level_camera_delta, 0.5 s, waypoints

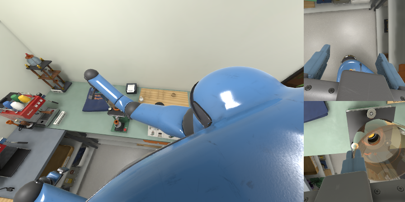R -344 615 451, 0 100 0, 100 0 -2, 4. L -517 708 -38, -32 94 12, 37 1 93, 94. Base. Head -38 55. Camera 1746, 0 82 57, 100 0 0

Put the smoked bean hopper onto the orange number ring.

R499502499500501497496 L500500500 B500500500
